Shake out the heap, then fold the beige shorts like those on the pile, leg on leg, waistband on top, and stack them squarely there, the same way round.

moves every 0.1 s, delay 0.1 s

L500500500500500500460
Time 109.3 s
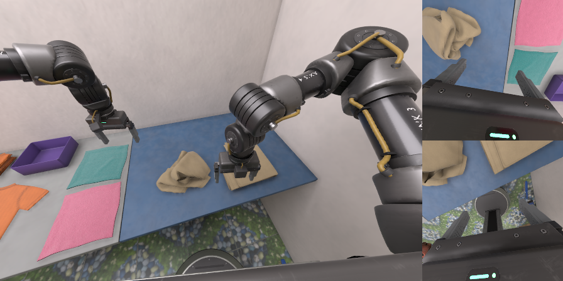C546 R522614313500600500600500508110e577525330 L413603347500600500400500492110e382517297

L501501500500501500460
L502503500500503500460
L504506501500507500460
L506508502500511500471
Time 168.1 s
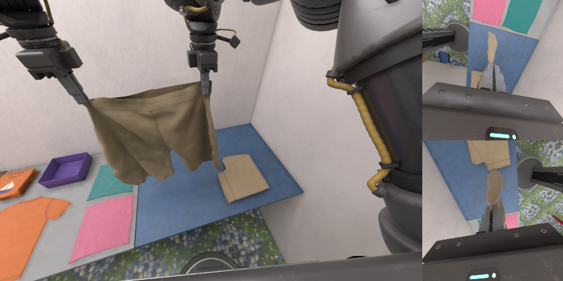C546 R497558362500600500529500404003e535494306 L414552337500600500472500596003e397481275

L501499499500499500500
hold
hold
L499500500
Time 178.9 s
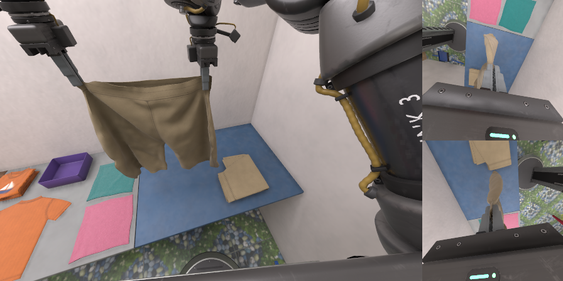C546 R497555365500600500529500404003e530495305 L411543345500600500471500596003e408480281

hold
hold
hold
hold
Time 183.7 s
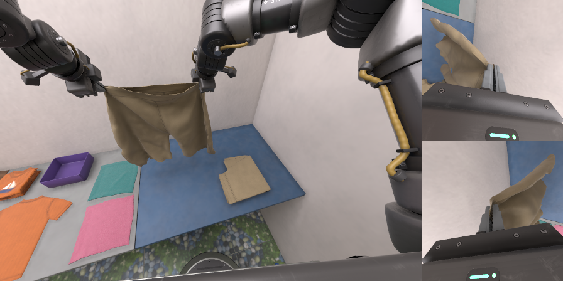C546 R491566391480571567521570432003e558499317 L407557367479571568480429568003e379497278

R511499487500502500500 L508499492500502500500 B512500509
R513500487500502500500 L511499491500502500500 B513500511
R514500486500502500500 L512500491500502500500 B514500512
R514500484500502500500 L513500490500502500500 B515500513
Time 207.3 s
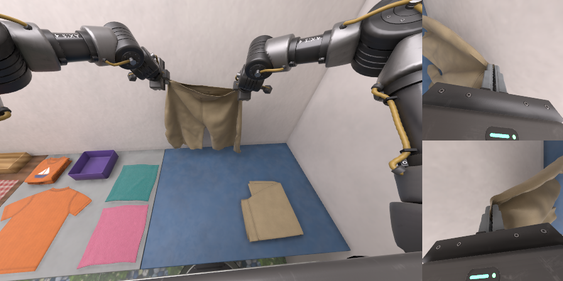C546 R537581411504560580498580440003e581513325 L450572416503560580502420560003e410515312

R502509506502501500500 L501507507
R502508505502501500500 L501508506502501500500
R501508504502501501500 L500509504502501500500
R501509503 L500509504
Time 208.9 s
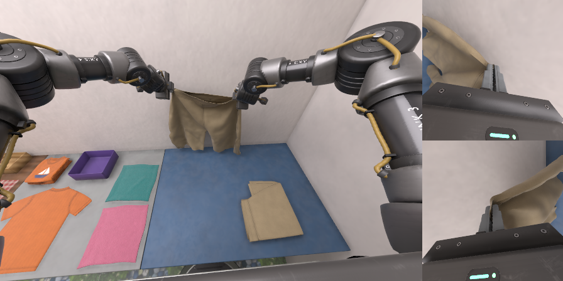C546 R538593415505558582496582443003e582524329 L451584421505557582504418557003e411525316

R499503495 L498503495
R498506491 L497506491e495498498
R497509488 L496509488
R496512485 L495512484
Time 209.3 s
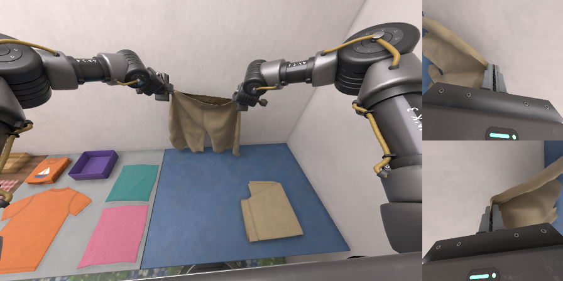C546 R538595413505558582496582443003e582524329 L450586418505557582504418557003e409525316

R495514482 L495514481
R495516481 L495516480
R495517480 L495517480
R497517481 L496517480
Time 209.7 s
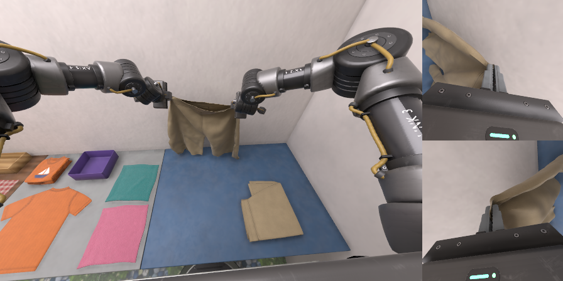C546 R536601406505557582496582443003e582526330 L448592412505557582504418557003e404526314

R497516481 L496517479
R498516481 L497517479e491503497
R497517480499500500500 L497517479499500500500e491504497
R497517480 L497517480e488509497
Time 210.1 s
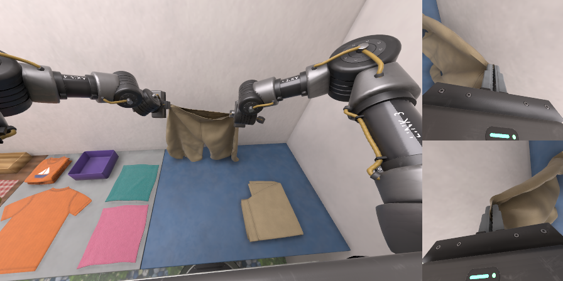C546 R535607399505557582496582443003e581529331 L447598404505557582504418557003e400528313

R497516481 L497517480499500500500e485516498
R497516481499501499500 L497518480499500500500
R497517481 L497518480
R498518481499500500500 L497517480499500500500
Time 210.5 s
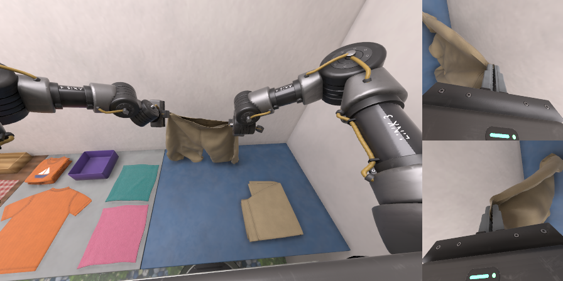C546 R533614392505559581496581441003e579532332 L446605396505559581504419559003e395532312

R498517480 L497518479
R499517480499500500500 L498517479499500501500
R498517480 L497518479
R498517481499501500500 L497518480499500500500
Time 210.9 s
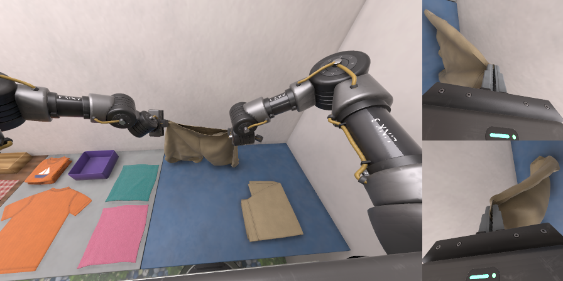C546 R533621385505560580496580440003e576536333 L445612388505560580504420560003e391536311

R497517481 L497518480499500500500
R497517481499500500500e487510502 L497517480
R498517481e483505501 L497517480499500500500
R499516483499500500500e482505501 L498516482e490517497
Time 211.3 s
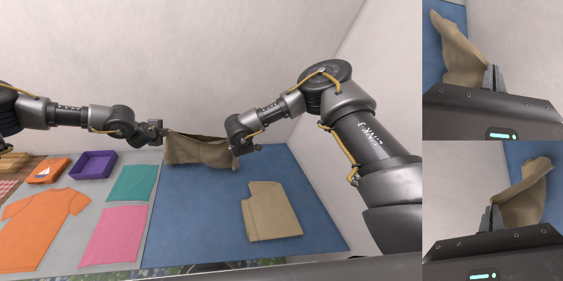C546 R532627377505561579496579439003e571541334 L444619381505561579504420561003e389539310

R498512485 L498513485e491517498
R498509489 L498510489e493513498
R499506493 L499507492e496507498
hold
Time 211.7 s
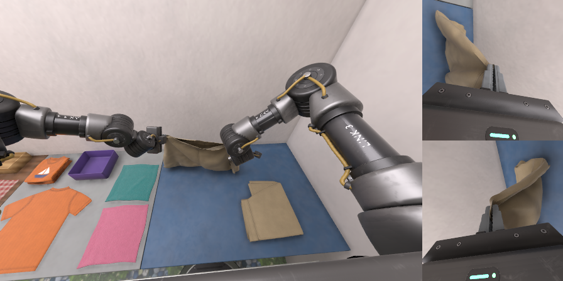C546 R531632372505561579496579439003e566543335 L444624376505561579504421561003e386545309

hold
hold
hold
R500500499
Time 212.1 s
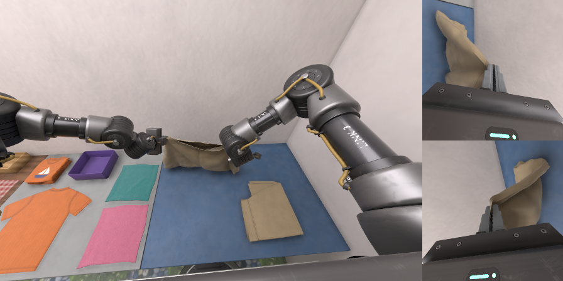C546 R531632372505561579496579439003e564544335 L443625375505561579504421561003e385546308

hold
hold
hold
hold
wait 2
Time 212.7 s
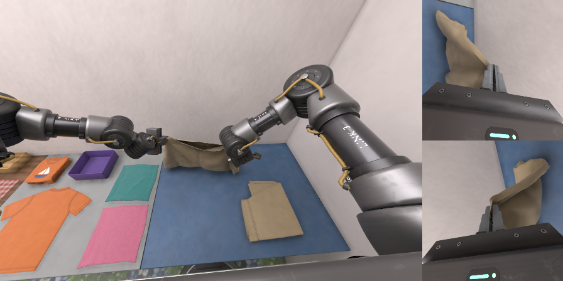C546 R531633372505561579496579439003e564544335 L443625375505561579504421561003e385546308

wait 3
R500501497 L500501497499500500500
R500503494499500500500 L499504493
R499507489498500500500 L499507488498500501500
R499509485498500500500e487500499 L498511483498500501500
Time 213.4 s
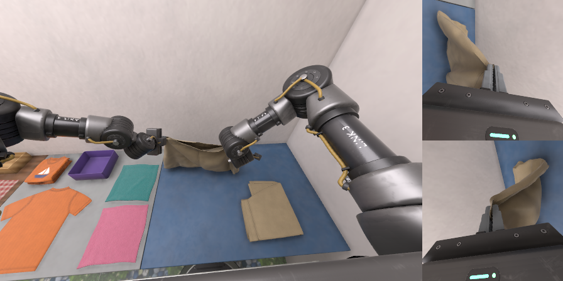C546 R531633371505562579496579438003e564544335 L443625374506562578504421562003e385546308

R498513480498500500500e478499498 L498514478497500501500
R498514478497500500500e475501498 L497517475497499500500
R497517475496501500500e473505498 L497519473496499500500
R498517475496501500500e474506497 L497520473497500500500
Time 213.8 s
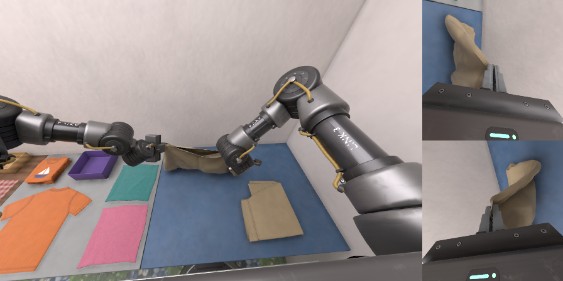C546 R530638364505564576496577436003e557545334 L443630366505565576504424565003e384548308

R499517476496500500500e474508497 L498519474497500500500
R499518476496500500500e474507495 L498520474496500501500e495520496
R498518476496500501500e471506494 L498518475496500501500e493521495
R498518476496500501500e474510494 L498520474496500501500e494522495
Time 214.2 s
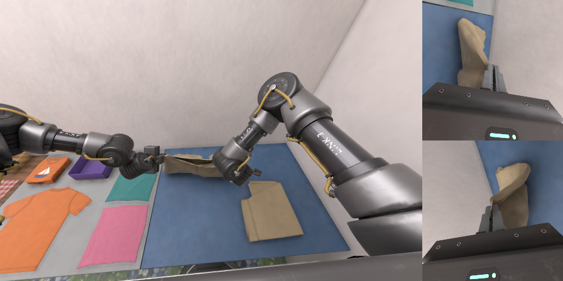C546 R530644355505568573496573432003e547548333 L442638356505568573504427568003e382553307

R498518476497500500500 L497521474497500500500e495517495
R499518476497500500500 L498521474496500500500
R499518477496500500500 L498520475496500500500
R499519477496500500500 L499520475496500500500
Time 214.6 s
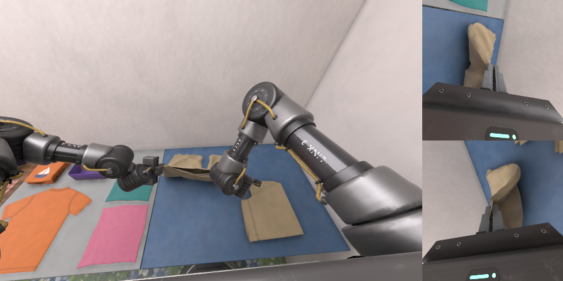C546 R529652346504571570496570429003e538553331 L441646347504572570505430571003e381560305

R499519477496500500500 L499521475496500501500
R498519477497500500500 L498521475496500501500
R498519477496501500500 L498521475496500500500e492523489
R498519477496501501500 L497522475496500500500e487528483
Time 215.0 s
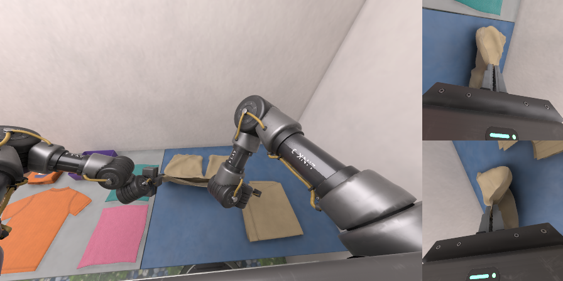C546 R528659337504575566496567426003e534561329 L441654337504575566505434575003e380567304

R498519478496500501500 L497522475496500500500
R498519478496500500500 L498521476496500500500
R499520478495500500500e500521496 L499521476496500500500
R499521479495500500500e503522497 L499522477496500501500
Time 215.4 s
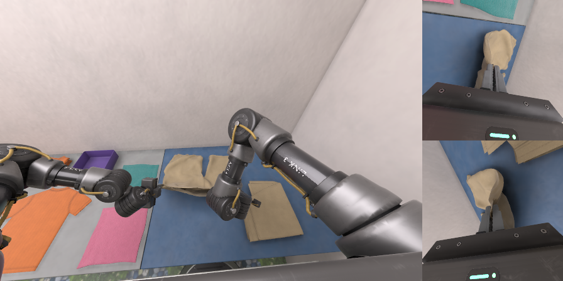C546 R528666329504578562495563422003e530569327 L440662328504579562505438578003e376576298

R499521479495500501500e504522496 L499522477496500501500e491524482
R498521479495500501500e502522495 L499523477496500500500e489526477
R498520478495500501500e502522495 L498523476496500500500e490524476
R498521478496500500500e503523494 L497523476496500500500e492523478
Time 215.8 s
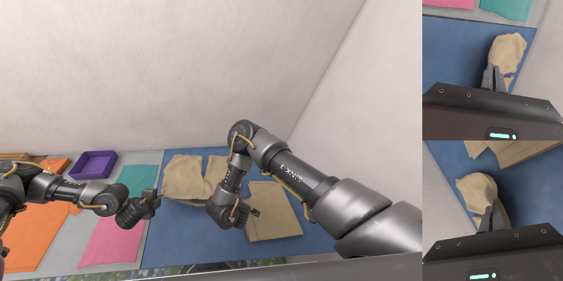C546 R527675321504582557494557418003e530577325 L439671319503582557506443582003e372585291

R499521478496500500500e503524493 L498522477496500500500e494523478
R500521478496500500500e504524493 L499523477496500500500e496521480
R500521478496500501500e504523492 L500523478496500500500e498520482
R500521478496500501500e504523492 L499524478496500500500e499521481
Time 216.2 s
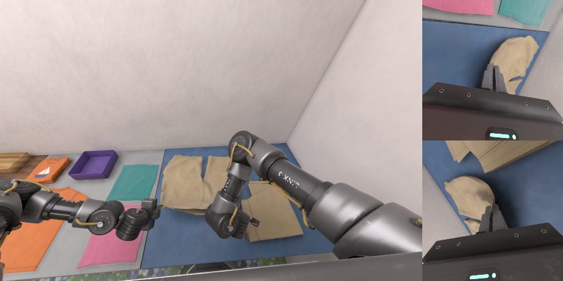C546 R527683312504585553494553415003e532586322 L439680310503585553505447585003e370594284

R499522479496500500500e505523491 L498524478496500500500e499522479
R498521479496500500500e506522492 L498524479497500500500e500521479
R498521480496500500500e511524491 L498524479497500500500e503519483
R499522480496500501500 L498525479497500501500
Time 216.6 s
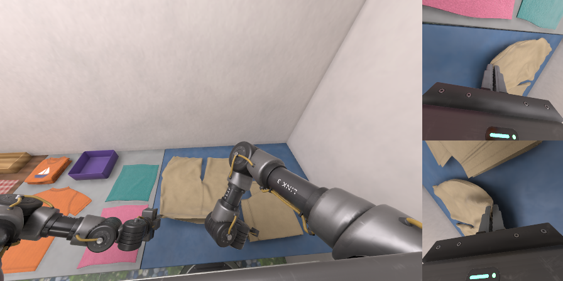C546 R526691304504587549494549413003e533595319 L438689302503588548505452587003e370602276

R500523481496500501500 L499525479497500501500e504516487
R499522482497500501500e512521491 L500524479496500500500e503517483
R499520483497500500500e516522491 L499522481497500500500e502515485
R499517485497500500500e515519492 L498519484497500500500
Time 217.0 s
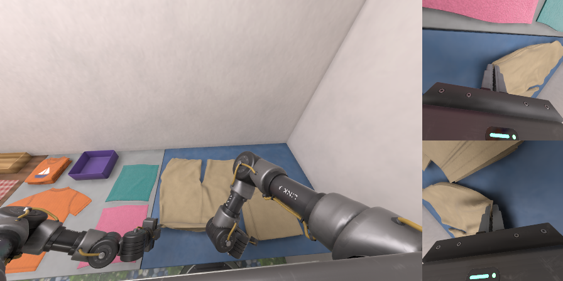C546 R526700297503589545494545411003e537604315 L438699294502589545506455589003e372609270

R499512489e512513495 L499514489
R500508493e510509497 L500509493
R500504496499500501500 L500505496
R500501499
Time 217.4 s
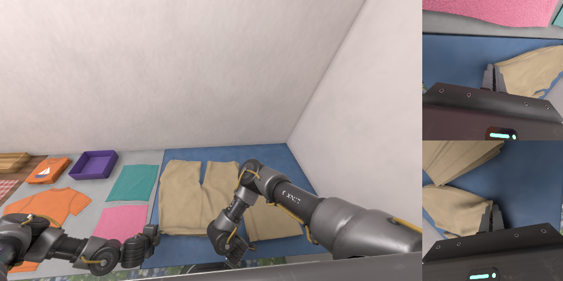C546 R526705293503591542494542410003e542610313 L438705289502591542506457590003e373612268

hold
hold
hold
R501500500500500500527 L500500499499500500527
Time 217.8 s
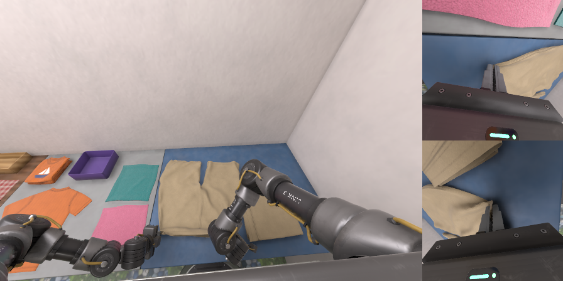C546 R525706292503591542494542409003e543610313 L437706289502591542506458590003e373612268

hold
hold
L500500500500500500500
hold
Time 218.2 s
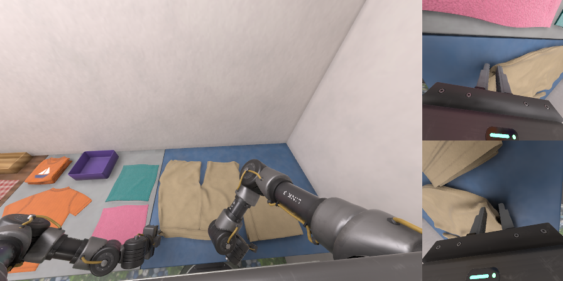C546 R526706292503591542494542409031e543610313 L437706289502591542506458591023e373612268

hold
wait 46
R500499499 L500499499
R500497497499499500500 L500498498
R499494494498499500500 L500497497
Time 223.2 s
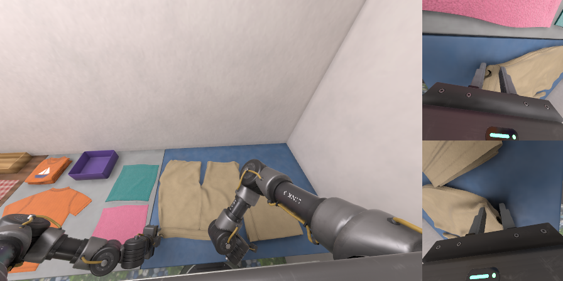C546 R526706292503591542494542409030e543610313 L437706289502591542506458591030e373612268

R499490492496500500500 L500495496
R498487489495500500500 L500493495
R499484487494500500500 L499491494e496500493
R499484486493500500500e494490506 L499490494e495501491
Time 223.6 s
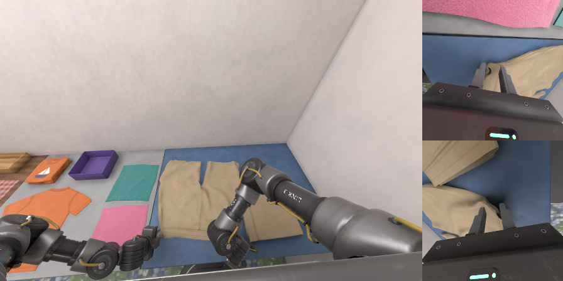C546 R525702290502593538494538408030e543609314 L437704287503591542506458591030e372612267

R499484487493500500500e490484509 L500489495e495501489
R499486490494501501500e491482509 L500488497
R500488493494502501500 L500488498500502501500
R501491496494507501500 L501487499499505502500
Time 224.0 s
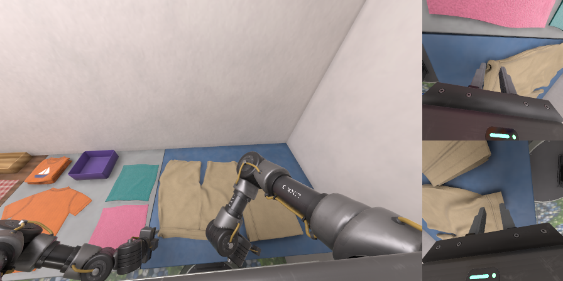C546 R525696285502595530494530405030e540603317 L437700286502591542506458591030e370612264

R502492498495513502500 L502487500498510503500
R502493499497518503500 L503487501498513504500
R502493499498521503500e501493505 L502486502497514505500
R502493499497521503500e496487505 L503486502497514505500
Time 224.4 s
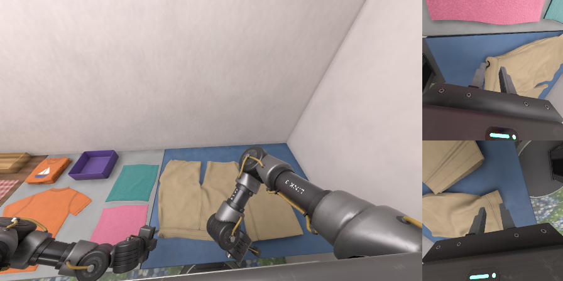C546 R525693283503597523479523405030e542600319 L437695285504592540517460590030e368608265

R501493499497521503500e496485507 L502485503497514505500
R502494500497520503500 L503485503497515504500
R502494500497520502500 L503485504497515504500
R503495500497520502500 L503485505497514505500
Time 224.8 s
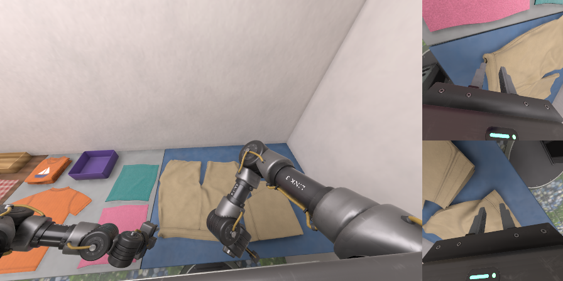C546 R526690283505598519453519414030e542596322 L439689287505593536537465586030e368602272

R502495500498521503500 L503485506496514505500
R502495501498521503500 L502484508496514505500
R502495503497520503500 L502484509496514505500
R502495503497520503500 L503483510497514506500
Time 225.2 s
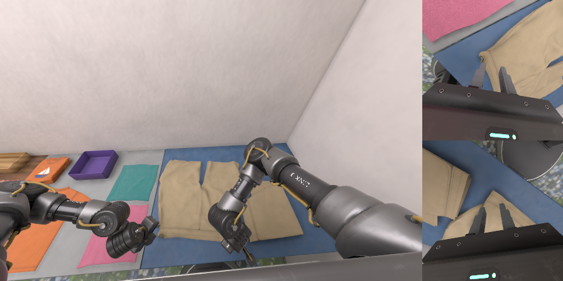C546 R526688283506599514431514429030e546594324 L440683289506595531554471579030e374596287

R503496503497520503500 L504483511497514506500
R503496503498520503500 L505482512497514505500
R503497504498520503500 L505482513497514505500
R502497504497520503500 L504481513497514505500
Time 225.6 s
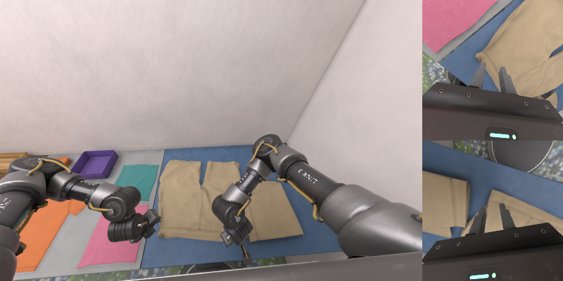C546 R527686285505599508414509450030e554593326 L441676293505596526570478568030e382587299

R502497505497521503500 L505480514497515505500
R502498507497520503500 L506480516497514505500e516471520
R503499508498520503500 L507480517497514505500e517467520
R503499509498519503500e526500500 L506480518497513505500e515467517
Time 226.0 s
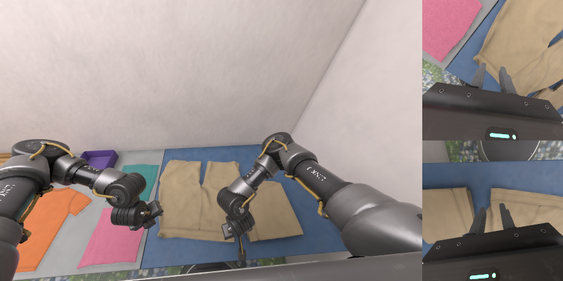C546 R528685287503600504403504475030e562592327 L443668299504598522583485554030e388578307

R503499508498517502500 L505482516497512504500
R502499506498513502500 L504486513498509503500
R501500504499509501500 L503490509499507502500
R501500503499506501500 L501494505
